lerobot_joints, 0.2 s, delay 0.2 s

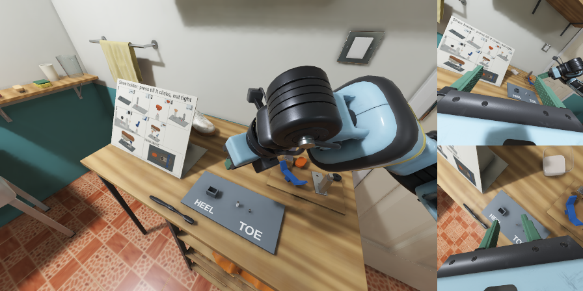R joints 114 31 -64 126 -111 102 67, 472 -78 203, 47 17 -86, 35 -94 0, 46. L joints 26 42 48 139 -79 65 0, 403 338 292, 76 -65 -7, -62 -74 26, 110. Torso joints 356. Base. Camera 217 -7 467, 77 -7 -64, -9 -100 0
{"right_j1.pos": 114.0, "right_j2.pos": 30.9, "right_j3.pos": -63.7, "right_j4.pos": 126.1, "right_j5.pos": -110.6, "right_j6.pos": 101.7, "right_j7.pos": 66.7, "right_grip.pos": 42, "left_j1.pos": 25.8, "left_j2.pos": 41.6, "left_j3.pos": 47.9, "left_j4.pos": 139.0, "left_j5.pos": -79.2, "left_j6.pos": 65.2, "left_j7.pos": 0.4, "left_grip.pos": 100, "t1.pos": 355.6, "forward.pos": 0.0, "left.pos": 0.0, "turn_left.pos": 0.0}

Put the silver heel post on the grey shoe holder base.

{"right_j1.pos": 110.7, "right_j2.pos": 46.4, "right_j3.pos": -59.8, "right_j4.pos": 121.3, "right_j5.pos": -104.1, "right_j6.pos": 90.1, "right_j7.pos": 39.6, "right_grip.pos": 42, "left_j1.pos": 25.8, "left_j2.pos": 41.6, "left_j3.pos": 47.9, "left_j4.pos": 139.0, "left_j5.pos": -79.2, "left_j6.pos": 65.2, "left_j7.pos": 0.4, "left_grip.pos": 100, "t1.pos": 355.6, "forward.pos": -0.1, "left.pos": -0.1, "turn_left.pos": 0.0}
